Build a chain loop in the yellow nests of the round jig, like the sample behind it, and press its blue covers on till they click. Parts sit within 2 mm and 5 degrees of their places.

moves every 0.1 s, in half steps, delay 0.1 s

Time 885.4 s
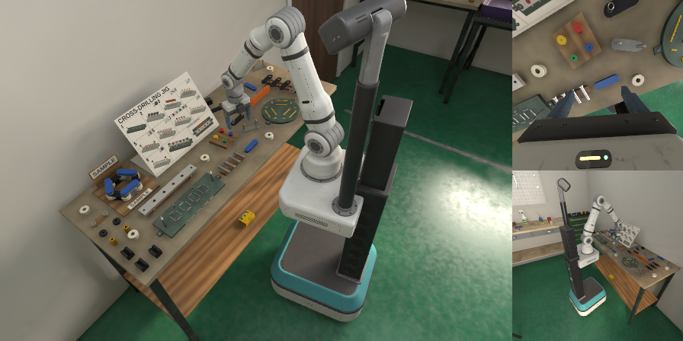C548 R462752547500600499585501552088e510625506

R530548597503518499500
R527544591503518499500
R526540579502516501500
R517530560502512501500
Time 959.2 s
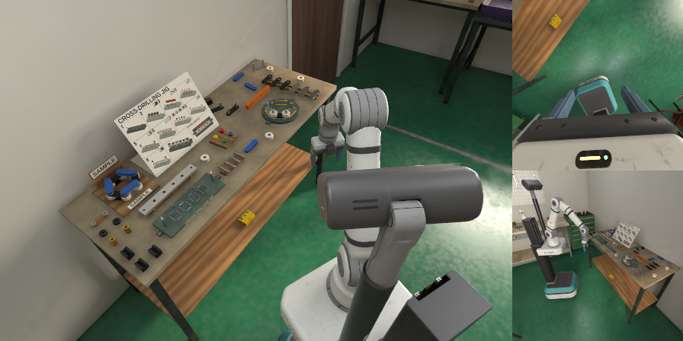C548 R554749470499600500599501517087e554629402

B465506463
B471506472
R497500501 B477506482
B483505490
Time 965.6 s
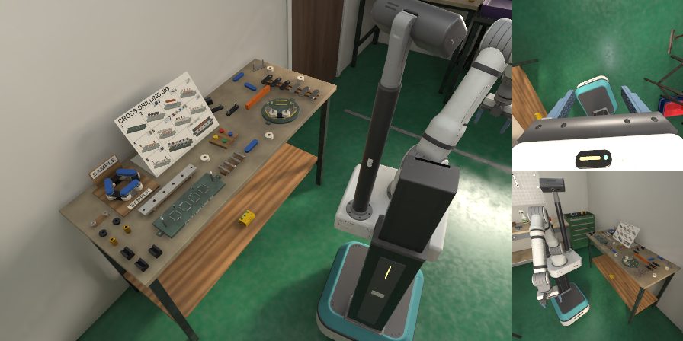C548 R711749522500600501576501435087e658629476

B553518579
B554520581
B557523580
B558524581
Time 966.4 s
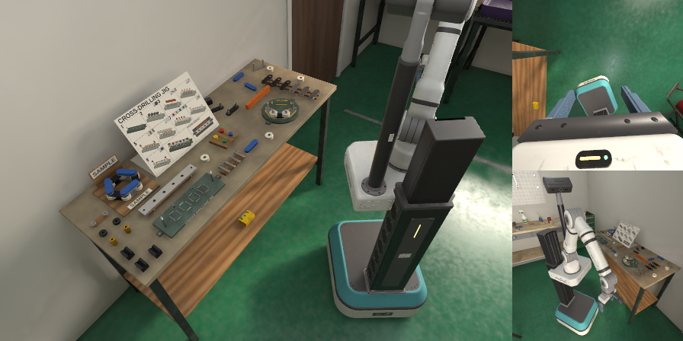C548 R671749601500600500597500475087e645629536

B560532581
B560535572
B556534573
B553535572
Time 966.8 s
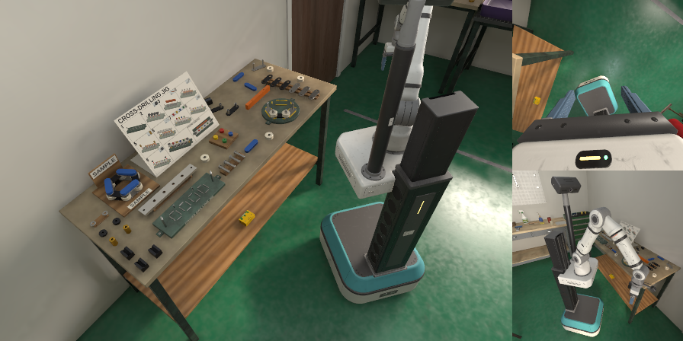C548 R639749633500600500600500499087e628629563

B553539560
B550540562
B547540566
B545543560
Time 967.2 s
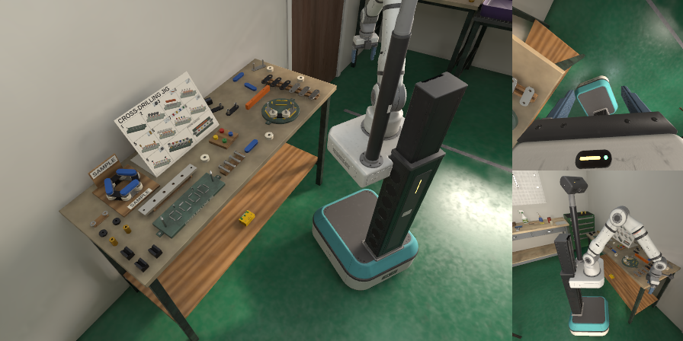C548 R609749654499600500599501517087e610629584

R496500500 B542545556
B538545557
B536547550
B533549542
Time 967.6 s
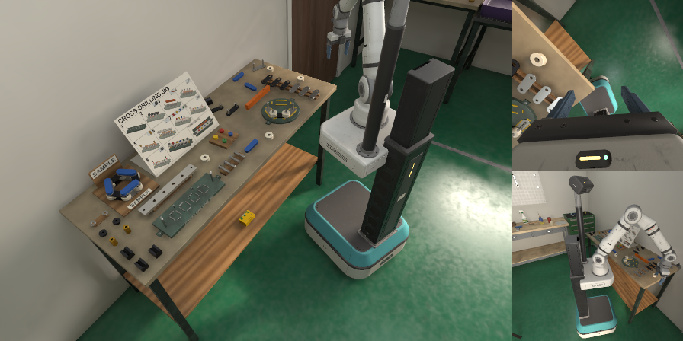C548 R576749669500600500594500534087e592629599

B528549540
B525551534
B521552525
B517553521
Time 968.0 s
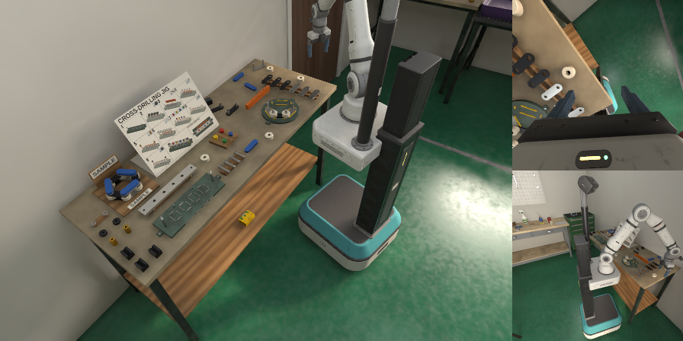C548 R557749674500600500590500543087e578629607

B513554515
B510555509
R500500500 B506555503
B501556496
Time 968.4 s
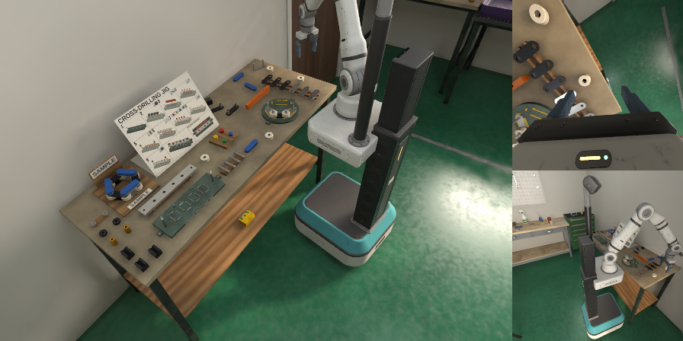C548 R544749676500600500587500549087e570629610

hold
hold
hold
hold
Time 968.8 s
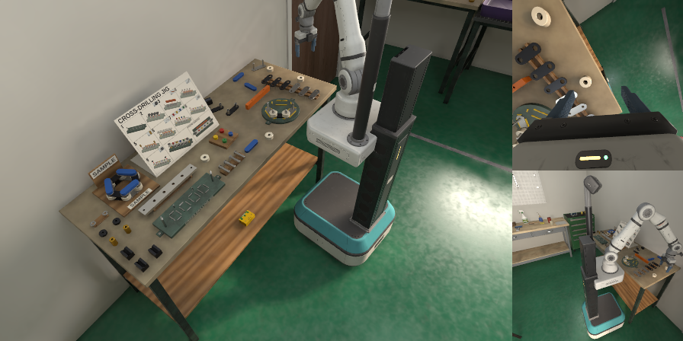C548 R546749677500600500588500548087e570629611

hold
hold
hold
hold
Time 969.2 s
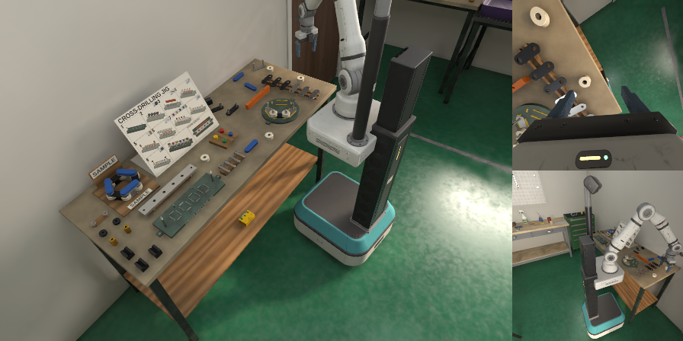C548 R546749677500600500588500548087e570629611

B497500500
B489500500
B479500501
B475500503
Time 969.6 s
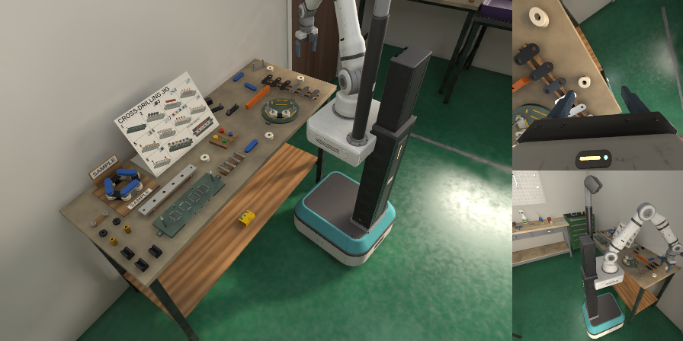C548 R552749675500600500589500546087e573629609

B484498513
hold
hold
hold
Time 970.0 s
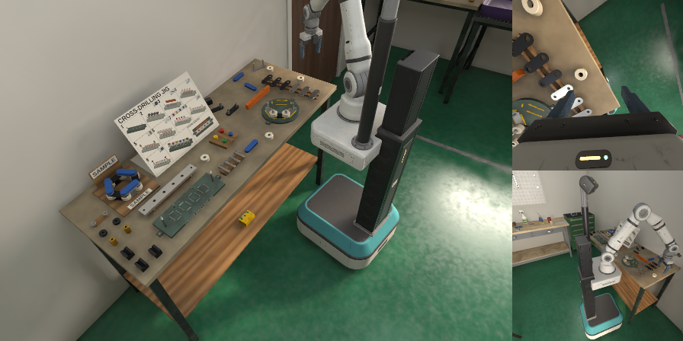C548 R551749672500600500588500547087e575629606

hold
hold
hold
hold
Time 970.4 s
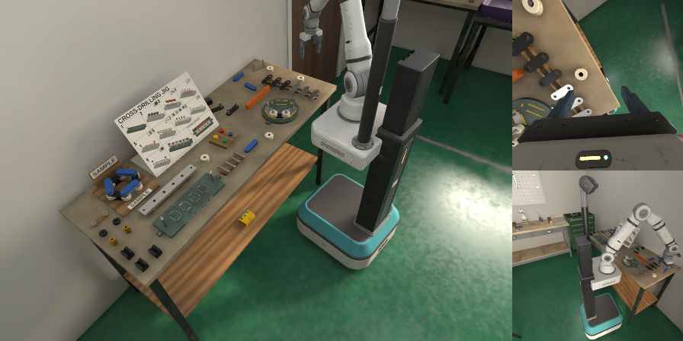C548 R551749672500600500588500547087e575629606

hold
R471506513 B500500500
R441516529
R415524541
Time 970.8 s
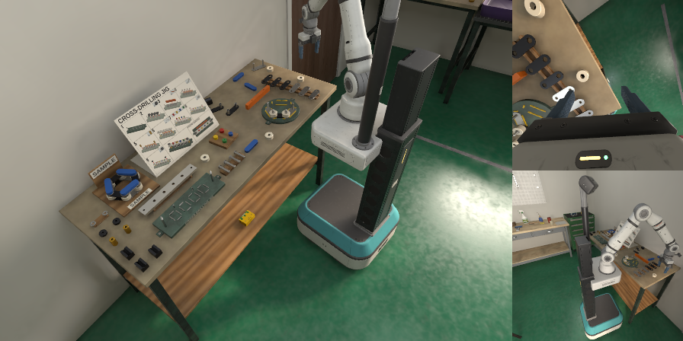C548 R544751675500600500588500547087e572631609

R404526546
R398524548
R398524550
R398526548
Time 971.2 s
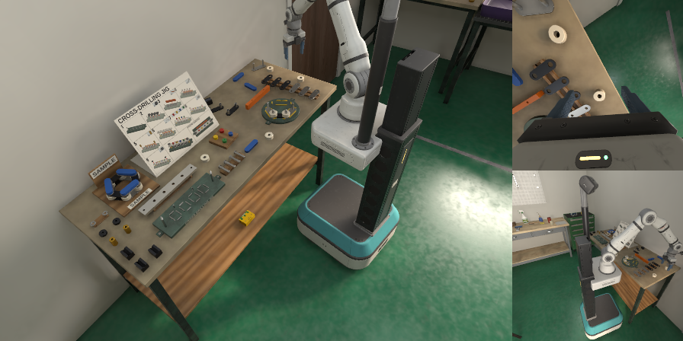C548 R525755684500600500588500547087e560641618

R398526548
R398526548
R400526549
R400526549
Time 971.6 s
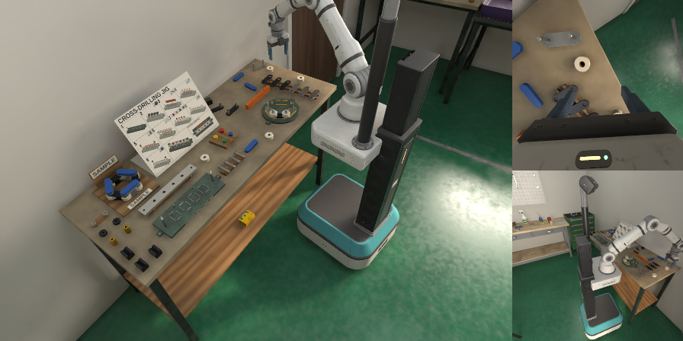C548 R502762695500600499588500547087e548656626

R400526549
R406524545
R418522540
R440514531
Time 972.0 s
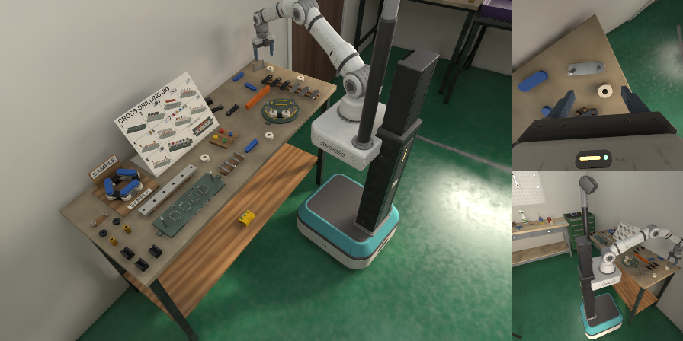C548 R484766704500600499588500547087e537676633

R462510519
R480506508
R494506504
R499504502
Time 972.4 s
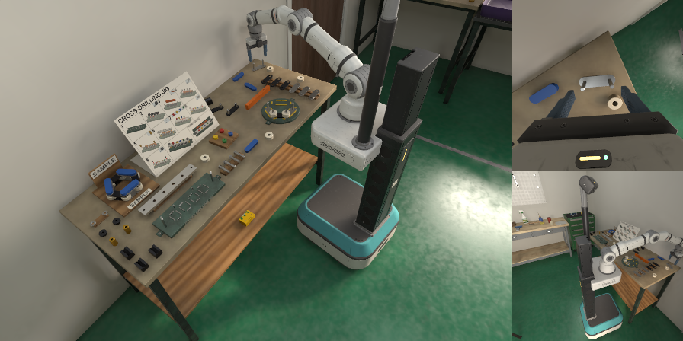C548 R480768706500600500588500547087e534684635

R502502501
hold
hold
hold
R499518497
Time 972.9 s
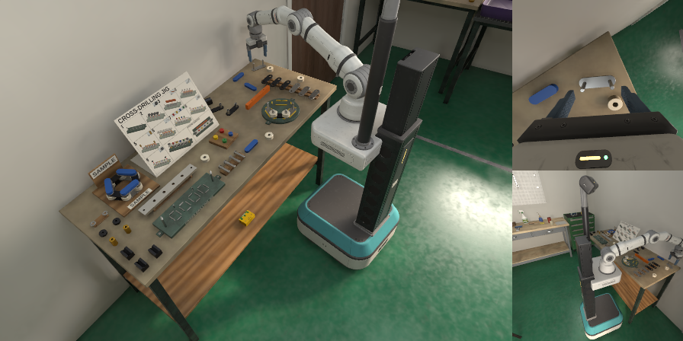C548 R480768706499600500588501547087e534684635

R497536496
R497546496
R500542500
R503538499
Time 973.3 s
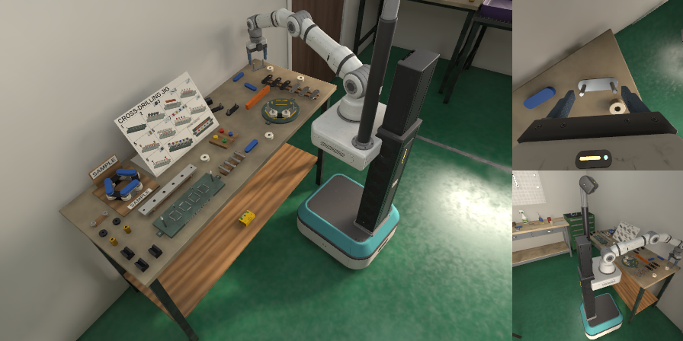C548 R479775705500600500588501547087e533688636

R500530500
R500516500
hold
hold
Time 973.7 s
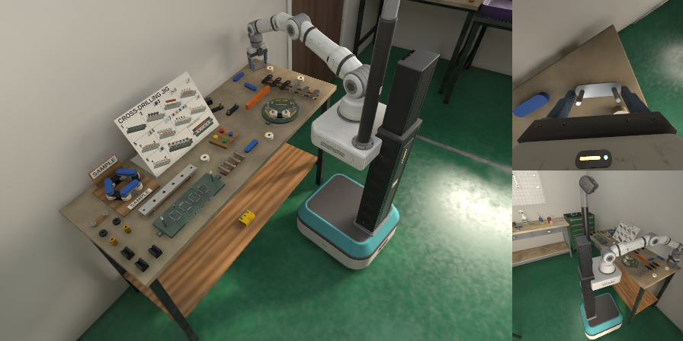C548 R480781705500600500588501547087e533690636

R500498500500498500476
hold
R500500500500500500500
hold
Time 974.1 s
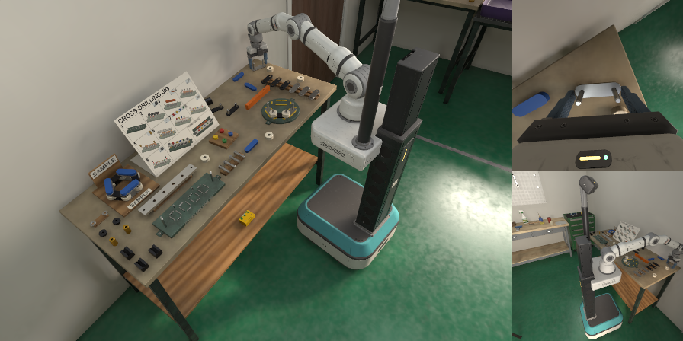C548 R480780705500600500588501548074e533690636

hold
hold
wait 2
R501468498
R502436496
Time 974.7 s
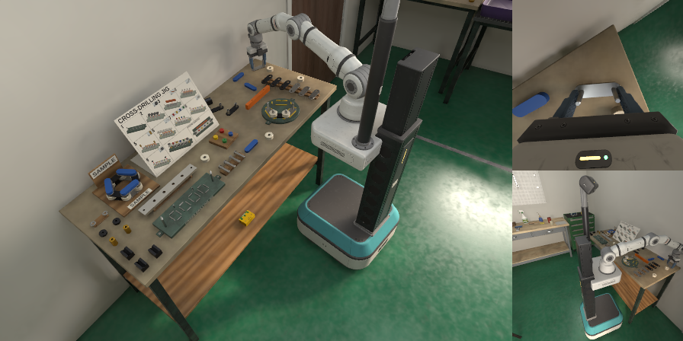C548 R480780705500600500588500548072e533689636

R503406488500502500500
R508402475500506500500
R518422444500512500500
R528454416500516500500
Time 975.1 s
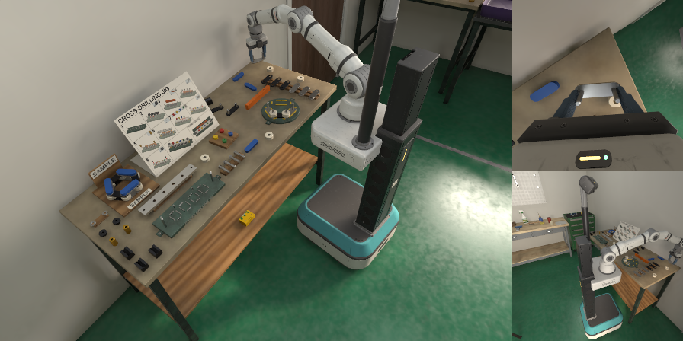C548 R481763702499600500589501545072e536673630

R533482396500520500500
R532494393500520500500
R534500394498520499500
R535502392498522499500
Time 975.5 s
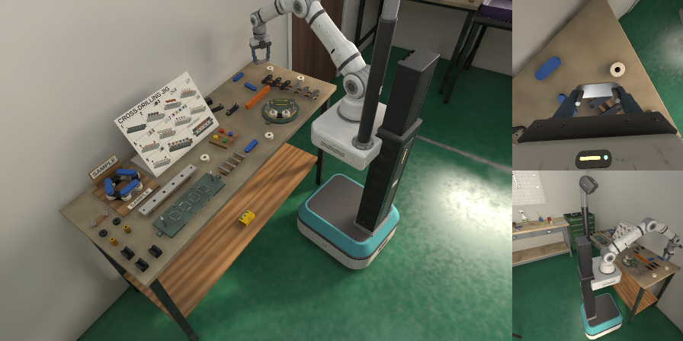C548 R488759679499600501595501531072e541653618

R535502392498522499500
R535502392498520499500
R534502394498520499500
R534502394500522500500
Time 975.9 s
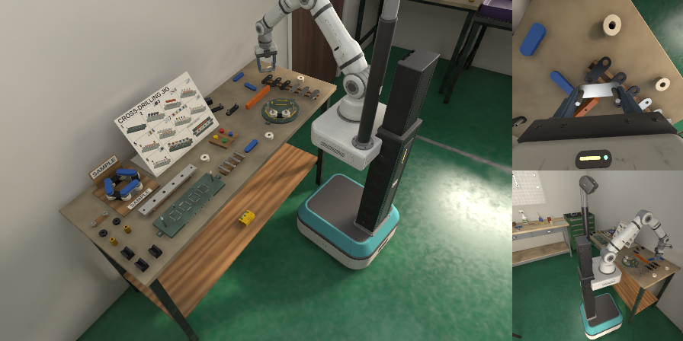C548 R495760659500600500598500518072e545641606

R534502394500522500500
R535500392497520501500
R534502394497520501500
R533502396498522499500
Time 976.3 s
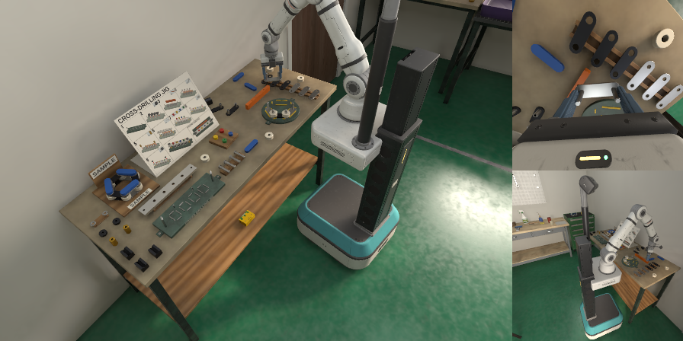C548 R502760637499600500600501502072e550632595

R532502402498520499500
R529500414500516500500
R521500439500512500500
R512500461500508500500
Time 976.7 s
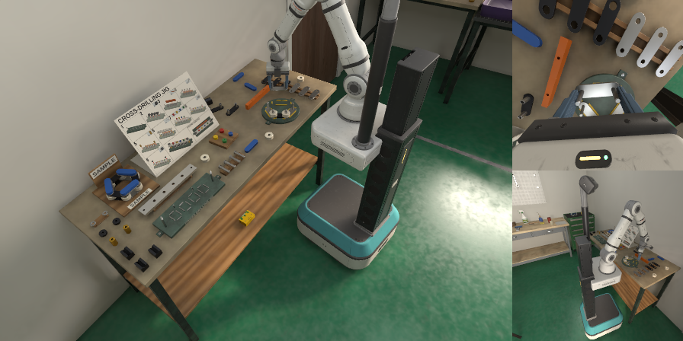C548 R509761617499600500599501488072e554627586

R504504482498504499500
R501506494
R500504500
R500502500
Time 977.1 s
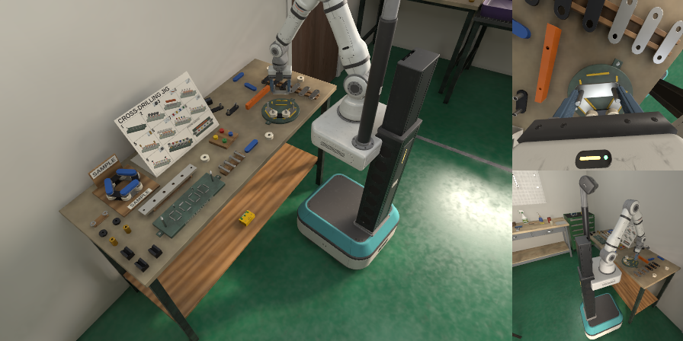C548 R509762615500600500599500486072e553627585

hold
hold
hold
R501520498
R502542496500498500500
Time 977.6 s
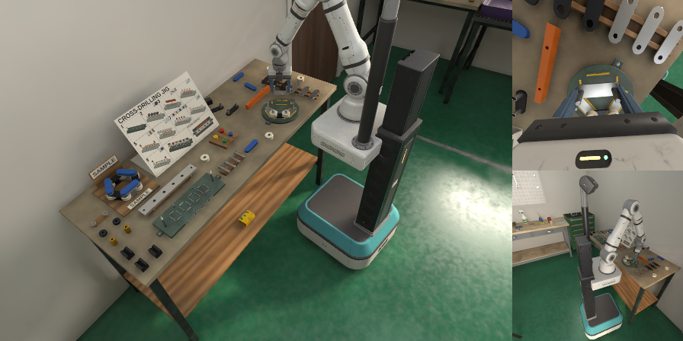C548 R509762615500600500599500486072e552628586

R502558496
R502556496
R502544496
R501530498
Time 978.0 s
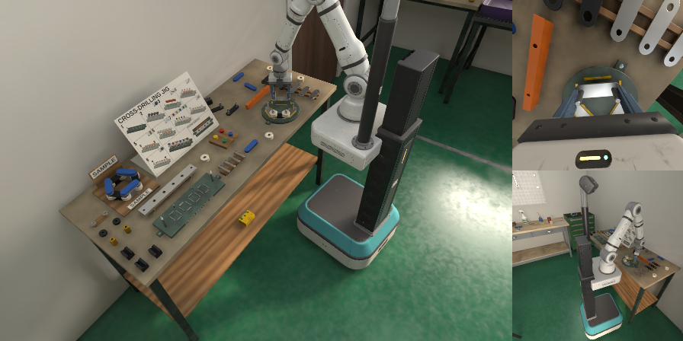C548 R510774614500600500599500487072e545633591

R501518498
R500512500
R500506500
hold
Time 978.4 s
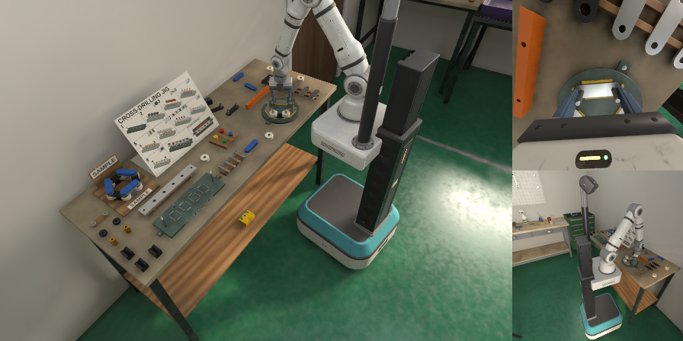C548 R510777614500600500599500487072e543635592

hold
R500502500500500500510
hold
hold
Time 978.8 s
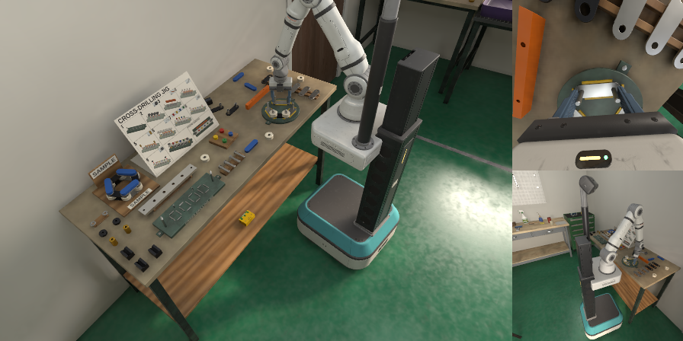C548 R510778614500600500599500487082e543635592

hold
hold
hold
R501468498
R496438500500498500510
